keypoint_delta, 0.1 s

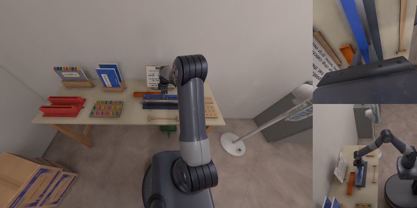R 58 621 571, 0 100 -1, -1 -1 -100, 23. Base. Head 0 52. Camera 723, 0 79 61, 100 0 0

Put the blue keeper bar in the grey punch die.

R500504500501500489501500511 B500500500 E499500
